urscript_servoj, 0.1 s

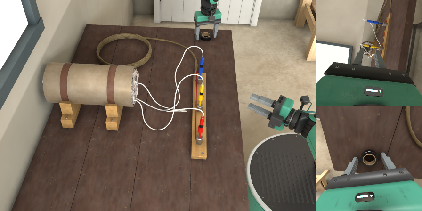R joints 78 63 -100 105 79 -71 -63, 529 -369 12, -1 0 -100, 96 29 -1, 72. L joints 51 61 -119 139 -73 -68 21, 386 150 111, 87 -49 1, 1 1 -100, 34. Torso joints 632. Base. Camera 627 1022 968, 6 -70 -72, -100 -8 -1
servoj([1.3576, 1.0992, -1.7513, 1.8256, 1.3797, -1.2435, -1.1019]) # right
rq_move(88) # right
servoj([0.8869, 1.0717, -2.0739, 2.4176, -1.2795, -1.1808, 0.3709]) # left
rq_move(176) # left
set_torso([0.632])
set_base([0.000, 0.000, 0.0000])

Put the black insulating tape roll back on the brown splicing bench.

servoj([1.3784, 1.1082, -1.7353, 1.8425, 1.3973, -1.2771, -1.1018]) # right
servoj([0.8863, 1.0724, -2.0745, 2.4186, -1.2811, -1.1816, 0.3704]) # left
set_base([0.000, 0.000, -0.0002])
